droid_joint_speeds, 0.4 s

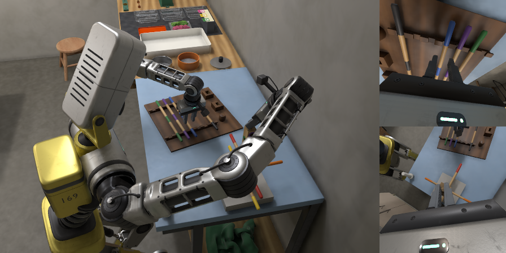R joints 119 27 -105 55 145 -101 -82, 496 -130 318, -24 48 -84, 89 45 1, 8. L joints 91 43 -95 97 83 -95 -37, 465 235 61, 1 21 -98, -100 3 0, 26. Torso joints 297. Base. Camera -23 -724 1005, 34 66 -68, 89 -45 0

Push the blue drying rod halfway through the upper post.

[0.00, 0.00, 0.00, 0.00, 0.00, 0.00, 0.00, 1.00, -0.12, -0.01, -0.04, -0.02, -0.10, 0.11, 0.00, 0.76, 0.000, 0.000, 0.000, 0.000]
